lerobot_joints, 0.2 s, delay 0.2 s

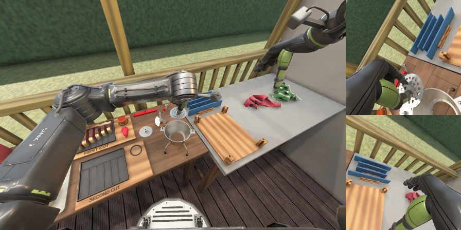R joints 96 64 -57 102 -102 97 -147, 481 -341 357, 0 0 -100, 100 0 0, 96, tips 15 -12 123, 21 106 124, 4 106 125, -13 107 122, -28 104 102. L joints 88 10 -81 102 49 -102 76, 482 -34 198, 5 15 -99, -99 10 -4, 4, tips 18 -33 124, 18 -59 126, 6 -45 63, -10 -43 56, -22 -42 51. Torso joints 285. Base. Camera 103 -4 561, 69 -1 -72, -2 -100 0
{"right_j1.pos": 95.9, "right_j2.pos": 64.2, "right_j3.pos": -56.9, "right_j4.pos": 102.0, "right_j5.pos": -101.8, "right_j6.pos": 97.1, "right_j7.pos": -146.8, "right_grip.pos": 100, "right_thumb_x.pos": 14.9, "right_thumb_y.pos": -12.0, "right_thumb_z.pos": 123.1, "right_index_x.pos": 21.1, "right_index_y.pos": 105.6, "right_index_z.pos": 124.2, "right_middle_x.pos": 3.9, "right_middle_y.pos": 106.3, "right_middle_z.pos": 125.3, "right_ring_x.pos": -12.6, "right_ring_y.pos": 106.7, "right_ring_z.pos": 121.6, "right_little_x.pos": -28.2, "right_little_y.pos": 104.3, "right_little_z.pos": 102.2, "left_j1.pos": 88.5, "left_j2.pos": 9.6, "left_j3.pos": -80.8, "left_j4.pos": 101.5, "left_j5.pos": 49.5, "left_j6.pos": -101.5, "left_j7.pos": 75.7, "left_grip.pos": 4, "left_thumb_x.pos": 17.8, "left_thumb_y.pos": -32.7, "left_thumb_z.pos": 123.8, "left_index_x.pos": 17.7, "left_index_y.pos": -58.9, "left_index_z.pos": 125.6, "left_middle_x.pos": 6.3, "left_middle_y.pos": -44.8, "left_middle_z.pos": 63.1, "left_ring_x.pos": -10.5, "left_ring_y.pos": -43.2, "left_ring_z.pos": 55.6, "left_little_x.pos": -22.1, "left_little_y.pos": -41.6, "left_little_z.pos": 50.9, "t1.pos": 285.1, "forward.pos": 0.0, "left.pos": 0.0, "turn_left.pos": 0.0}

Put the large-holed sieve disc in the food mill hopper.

{"right_j1.pos": 95.2, "right_j2.pos": 64.6, "right_j3.pos": -57.0, "right_j4.pos": 102.5, "right_j5.pos": -102.0, "right_j6.pos": 96.4, "right_j7.pos": -146.6, "right_grip.pos": 100, "right_thumb_x.pos": 14.9, "right_thumb_y.pos": -12.0, "right_thumb_z.pos": 123.1, "right_index_x.pos": 21.1, "right_index_y.pos": 105.6, "right_index_z.pos": 124.3, "right_middle_x.pos": 3.9, "right_middle_y.pos": 106.3, "right_middle_z.pos": 125.3, "right_ring_x.pos": -12.6, "right_ring_y.pos": 106.7, "right_ring_z.pos": 121.6, "right_little_x.pos": -28.2, "right_little_y.pos": 104.3, "right_little_z.pos": 102.2, "left_j1.pos": 89.9, "left_j2.pos": 10.6, "left_j3.pos": -89.6, "left_j4.pos": 112.8, "left_j5.pos": 51.5, "left_j6.pos": -101.9, "left_j7.pos": 89.3, "left_grip.pos": 0, "left_thumb_x.pos": 19.7, "left_thumb_y.pos": -48.7, "left_thumb_z.pos": 118.1, "left_index_x.pos": 18.8, "left_index_y.pos": -42.9, "left_index_z.pos": 118.8, "left_middle_x.pos": 6.3, "left_middle_y.pos": -44.8, "left_middle_z.pos": 63.1, "left_ring_x.pos": -10.7, "left_ring_y.pos": -43.6, "left_ring_z.pos": 55.4, "left_little_x.pos": -21.4, "left_little_y.pos": -40.7, "left_little_z.pos": 51.6, "t1.pos": 289.4, "forward.pos": -0.2, "left.pos": -0.3, "turn_left.pos": 0.0}
